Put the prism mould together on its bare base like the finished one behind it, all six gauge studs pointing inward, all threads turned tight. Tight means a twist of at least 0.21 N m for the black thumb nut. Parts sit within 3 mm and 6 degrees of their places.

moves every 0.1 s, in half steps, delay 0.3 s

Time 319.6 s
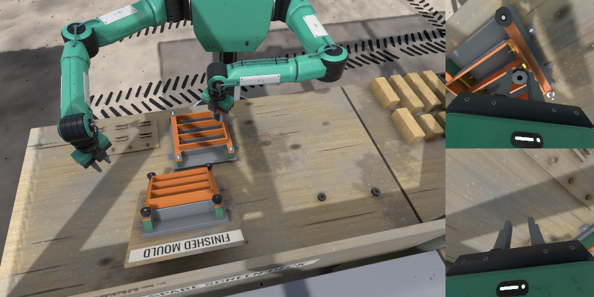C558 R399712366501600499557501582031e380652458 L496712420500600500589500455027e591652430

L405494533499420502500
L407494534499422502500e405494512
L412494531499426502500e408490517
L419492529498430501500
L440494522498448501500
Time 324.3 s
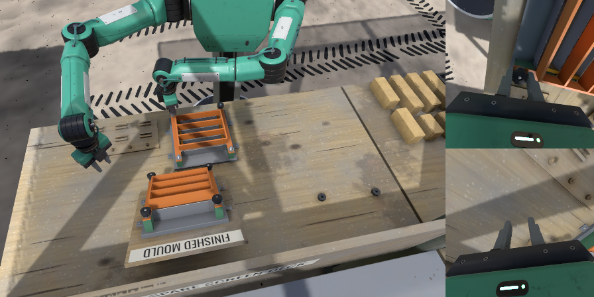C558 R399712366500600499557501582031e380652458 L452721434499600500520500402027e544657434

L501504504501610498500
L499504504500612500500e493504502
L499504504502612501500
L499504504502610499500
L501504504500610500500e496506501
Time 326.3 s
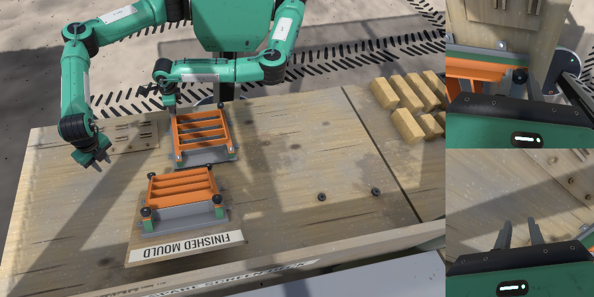C558 R399712366500600499557501582031e380652458 L452722434500600500485500599035e544659434

L503496503500454500500
L501498502500416500500
L502498501500398500500e498500499
L502498501499396502500
L501498502498396501500
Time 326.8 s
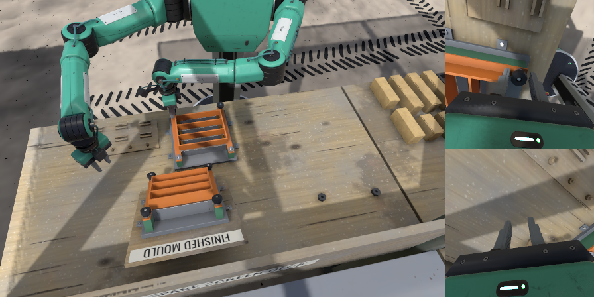C558 R399712366501600499557501582031e380652458 L452722434500600500471500596037e544660434

L503498503498394499500e496498501
L501498502500396500500
L501498502500396500500e496500501
L503500503500396500500
Re505502495 L502498501500394500500e498498501
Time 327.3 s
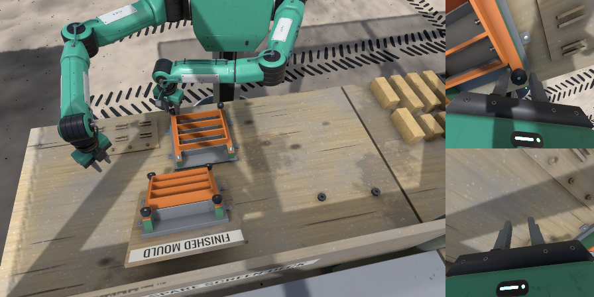C558 R399712366501600499557501582031e380652458 L452722434500600500404500527037e544659434

L502498501500396500500
L501498502498396499500
L503498503498396499500e498496501
L503498503500394500500
L502498501500396500500
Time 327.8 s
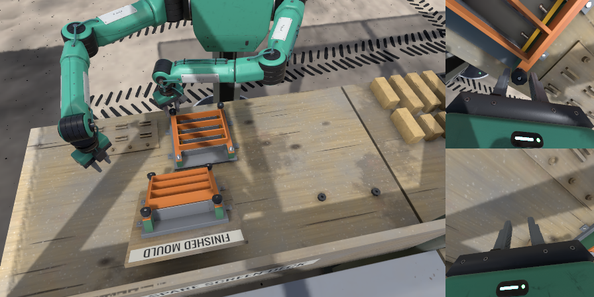C558 R399712366500600499557501582031e380652458 L452722434500600500426500432037e544659434

L502498501500396500500e498496501
L501498502500394500500
L501498502498396499500
L501498502498396499500e498500501
Re507506491 L501498502499396502500
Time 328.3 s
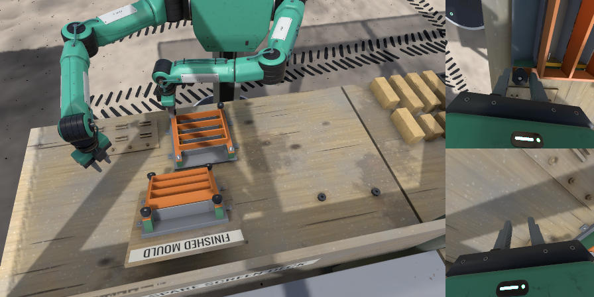C558 R399712366501600499557501582031e380652458 L452722434500600500518500402037e544658434

L503498503499394502500e500498500
L504498501500398500500
L501496502500418500500
L501500504500438500500e498500501
L501498502500462500500
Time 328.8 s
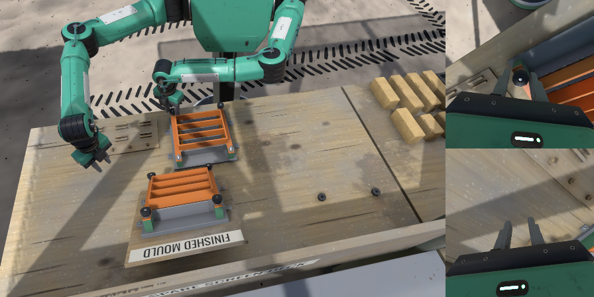C558 R399713366501600499557501582031e380652458 L452722434500600500593500463037e544657434

L504498501500480500500
L503498503500492500500
hold
L501498502
L502498501500500500463
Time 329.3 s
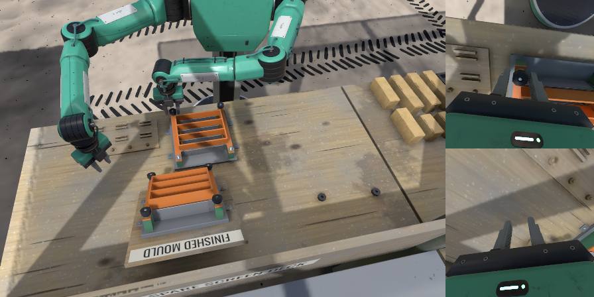C558 R399712366501600499557501582031e380651458 L452722434500600501599500514037e544656434

hold
hold
hold
L501498502499508502500
L501498502499544502500
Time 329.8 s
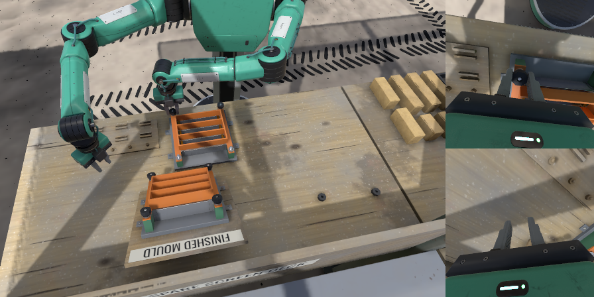C558 R399712366501600499557501582031e380651458 L452722434500600501599500515027e544656434

L501498502500582500500e498502501
L501498502499600502500
L499498502499604502500
L499498502500604500500e498504501
L499498502502602501500
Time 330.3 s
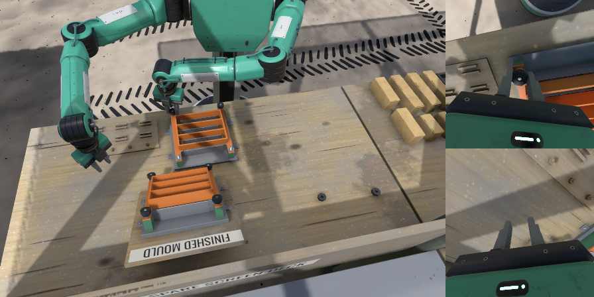C558 R399712366501600499557501582031e380652458 L452722434500600500596500473027e544656434

L499498502502602501500
L499498502502602501500e496506501
L499498502502602501500
L499498504502602501500
L499498504502604501500e498506501
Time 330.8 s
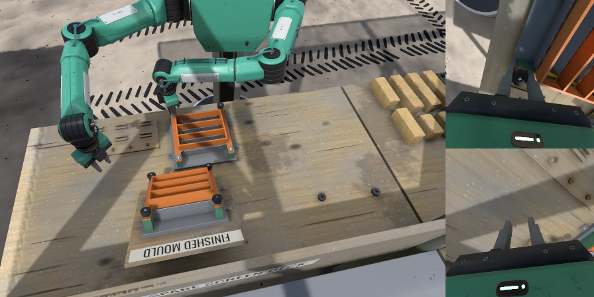C558 R399712366501600499557501582031e380652458 L452722434500600500530500405027e544658434

L499498504502602501500
L499498504502604501500
L499498504502602501500e496506501
L499498504502602499500
L499498504502602499500
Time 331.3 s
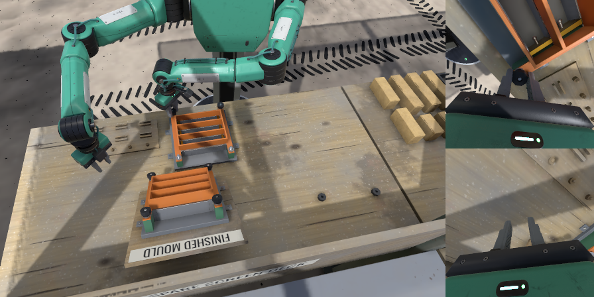C558 R399712366501600499557501582031e380652458 L452722434500600499437499422027e544658434

L499498504502604499500e496504501
L501498504502604499500
L501498504502602499500
L501498504502604499500e496504501
L501498504500602500500
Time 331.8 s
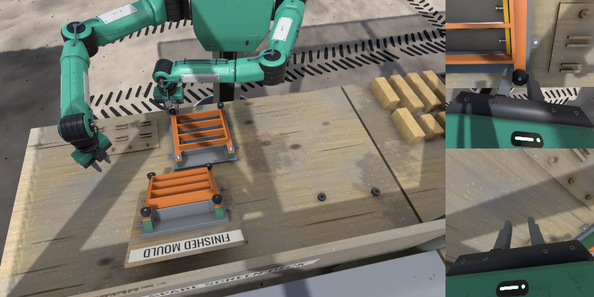C558 R399712366500600499557501582031e380651458 L452722434500600499400500509027e544659434

L501498504500602500500
L501498504500602500500e496502501
L501498504500594500500
L501498504501558498500
L501498504501520498500
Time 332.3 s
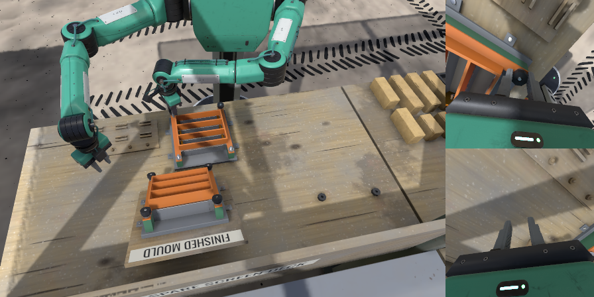C558 R399712366501600499557501582031e380652458 L452722434499600500453500588027e545660434

hold
hold
L501498504500500500510
hold
hold
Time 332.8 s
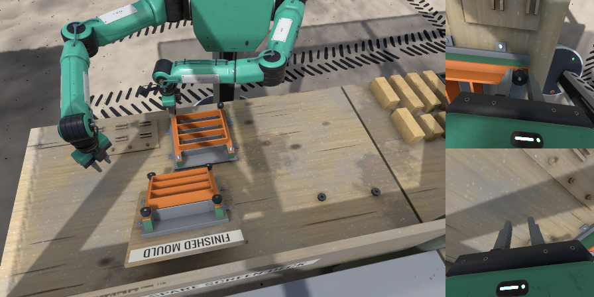C558 R399712366501600499557501582031e380652458 L452722434500600500488500599027e544660434

hold
L502498501500474500500
L502498501500432500500e496498501
L502498501500404500500
L504498501498396499500
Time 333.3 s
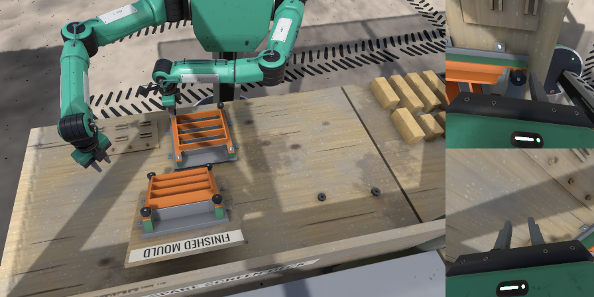C558 R399712366501600499557501582031e380652458 L452722434500600500485500599037e544660434

L503498503498396499500e498500499
L501498502499396502500
L501498502499394502500e498500499
L502498501500394500500
L502498501500396500500e496500501
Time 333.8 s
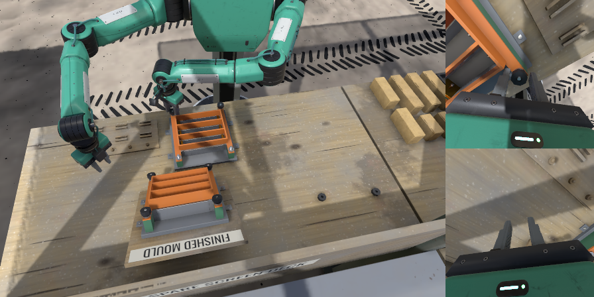C558 R399712366501600499557501582031e380652458 L452722434500600500412500548037e544660434

L503498503500396500500
L503498503498396499500e496498501
Re507508491 L501498502500394500500
L501498502500394500500e498498501
L502498501500396500500
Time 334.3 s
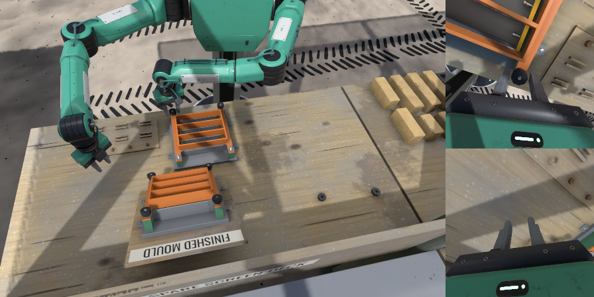C558 R399712366501600499557501582031e380651458 L452722434500600500413500451037e544659434

L501496502500394500500
L503498503500396500500e496500501
Re507506491 L503498503498394499500
L501498502498394499500e493496502
L501498502500396500500
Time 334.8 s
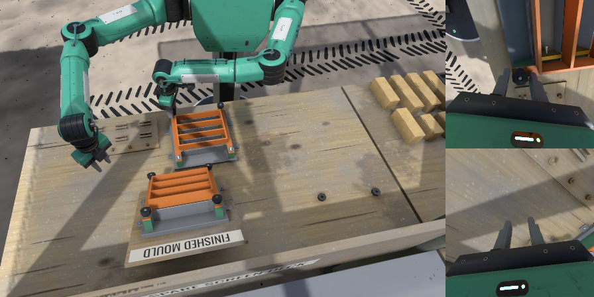C558 R399712366501600499557501582031e380652458 L452722434500600500495500400037e544659434

L502496501499396502500e496492501
L503500503500396500500
L504498501500396500500
L501498502500406500500
L501498502500428500500e498496501
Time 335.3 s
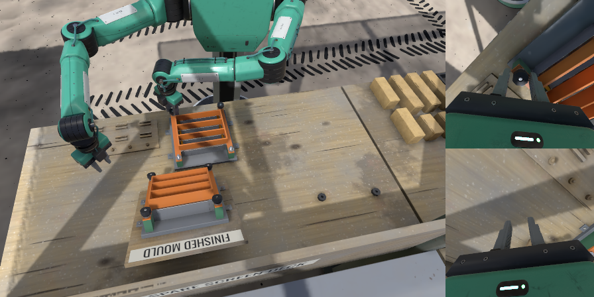C558 R399712366501600499557501582031e380651458 L452722434500600500582500443037e544657434

L501498502499450502500
L501498502499472502500
L503498503500486500500
hold
hold
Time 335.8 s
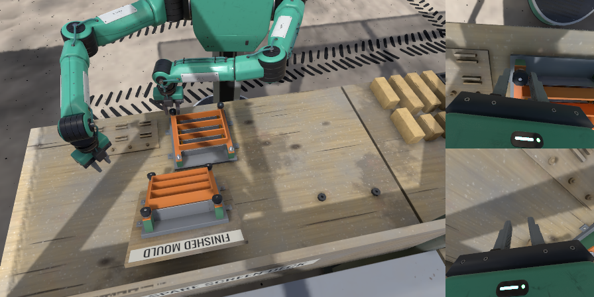C558 R399712366501600499557501582031e380651458 L452722434499600500600500509037e544656434

L501498502500502500463
hold
hold
hold
L502498501500506500500
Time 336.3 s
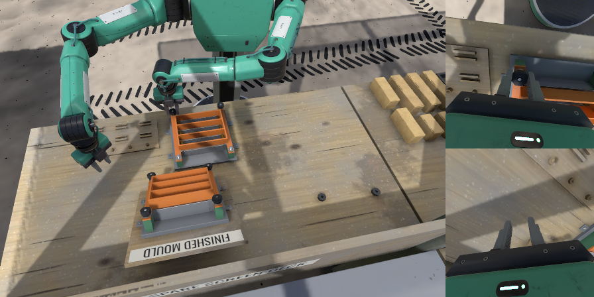C558 R399712366501600499557501582031e380651458 L452722434500600501599500513027e544656434

L502498501500542500500
L502498501500582500500
L499498502500600500500e498506501
L499498502500604500500
L499498502500604500500e498502501
L499498502502604501500
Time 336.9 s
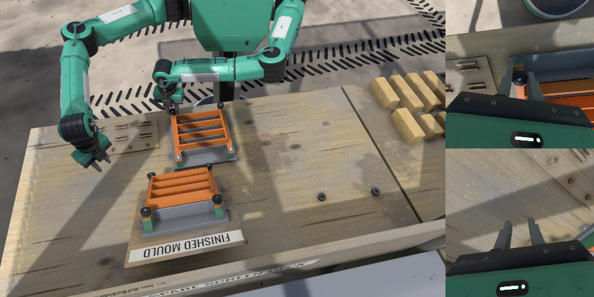C558 R399712366501600499557501582031e380651458 L452722434500600500598500481027e544657434

L499498502502602501500
L499498502502604501500e496508501
Re507506491 L499498502502604501500
L497498503502602501500e498506501
Re504510495 L497498503502604501500
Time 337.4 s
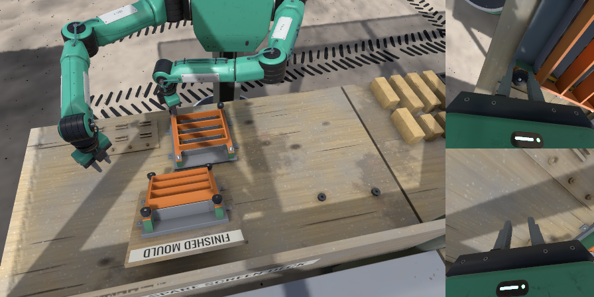C558 R399712366501600499557501582031e380652458 L452722434500600500539500408027e544658434

L497498503502606501500
L499498504502604501500e496508501
L499498504502602501500
L498498506502604501500e496506501
L498498506502602499500
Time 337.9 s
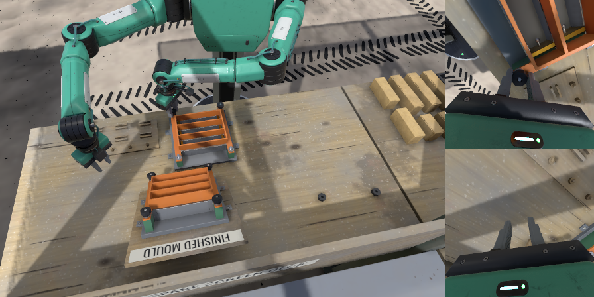C558 R399712366500600499557501582031e380653458 L452722434500600499444500417027e544659434

L498498506502604499500
L500498506502602499500e496504501
L500498506502604499500
L500498506502604499500
L500498506502604499500e494502500
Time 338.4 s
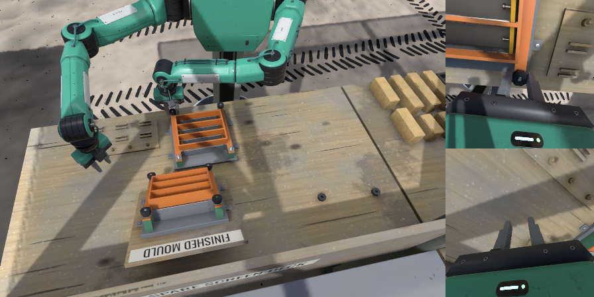C558 R399712366501600499557501582031e380652458 L452723433499600499400499499027e544660434

L500498506501602498500
L501498504501604498500
L501498504501598498500e496502501
L501498504500560500500
L501498504500520500500
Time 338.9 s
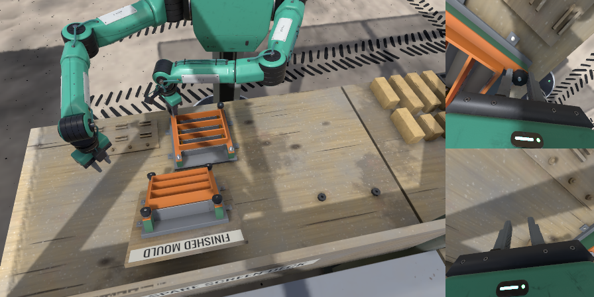C558 R399712366501600499557501582031e380653458 L452723434499600500443500582027e544660434

hold
hold
L501498504500500500510
hold
hold
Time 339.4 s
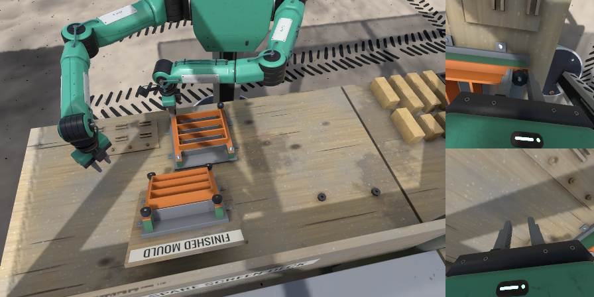C558 R399712366501600499557501582031e380653458 L452723434499600500487500599027e544660434

L504498501
L504498501500476500500
L504498501500434500500
L501498502500404500500e496500501
L501498502500396500500
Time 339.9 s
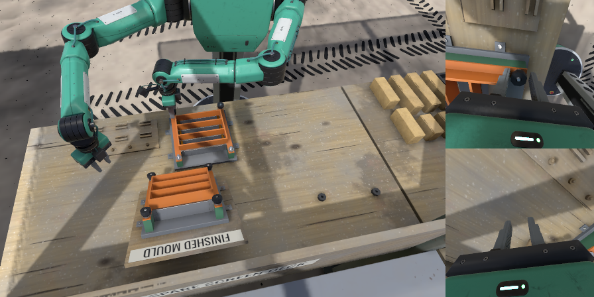C558 R399712366501600499557501582031e380653458 L452723434499600500484500599037e544660434

L502498501500394500500
L502498501500396500500e496500499
L504498501498394499500
L503498503498396499500
L501498502500394500500e496500501
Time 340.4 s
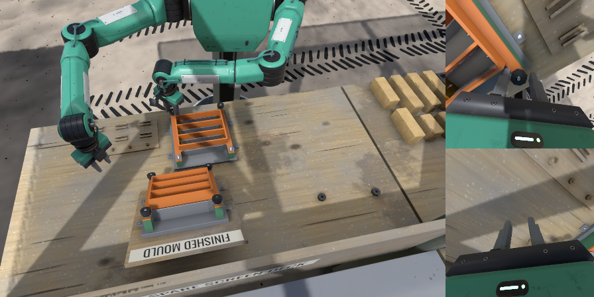C558 R399712366501600499557501582031e380653458 L452723434499600501412499547037e544660434

L501498502500396500500
L501498502500396500500e496500499
L501498502500394500500
L502498501498396499500e495496503
L503498503498394499500
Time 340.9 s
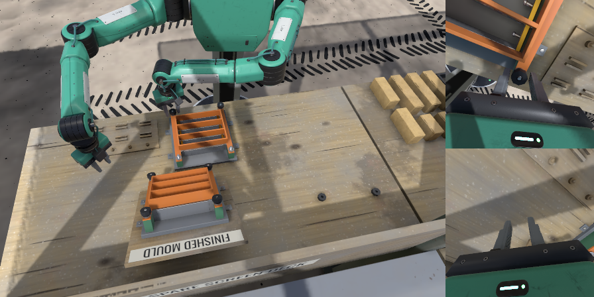C558 R399712366501600499557501582031e380652458 L452723434500600500413500450037e544659434

L503498503500394500500
L502498501500396500500e498500501
L502498501500396500500
L501498502500394500500e498498501
L503498503500394500500
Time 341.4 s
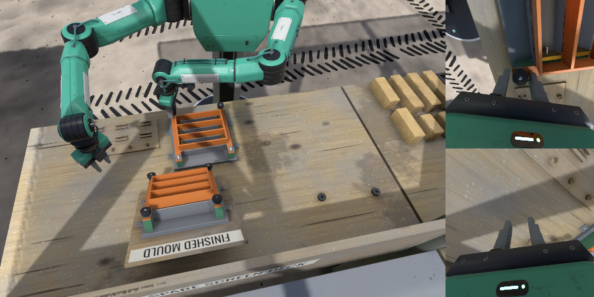C558 R399712366501600499557501582031e380652458 L452723434500600500496500400037e544659434

L501496502498396499500
L501498502498396499500e499494502
L501498502499394502500
L501496502499406502500
L503498503500428500500
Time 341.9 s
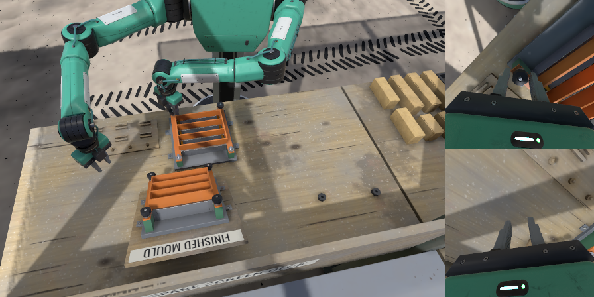C558 R399712366501600499557501582031e380652458 L452723434500600500582500443037e544658434

L503500503500450500500
L502498501500472500500
L502498501500488500500e498492501
L501498502500496500500
hold
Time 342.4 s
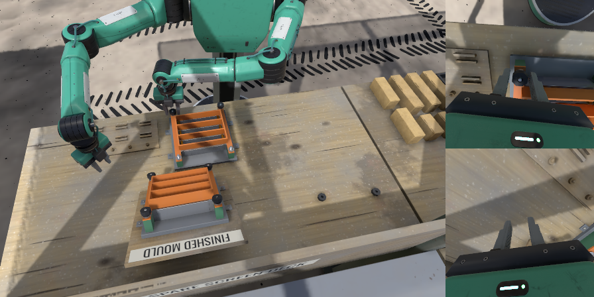C558 R399712366501600499557501582031e380653458 L452723434500600500600500507037e544657434

hold
L502498501500500500463
hold
hold
hold
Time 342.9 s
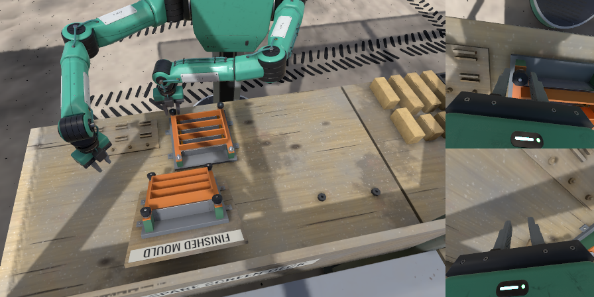C558 R399712366501600499557501582031e380653458 L452723434500600501599500513037e544656434

L501498502499524502500
L501498502499564502500
L501498502499592502500
L501498502499598502500
L501498504499598502500e500504500
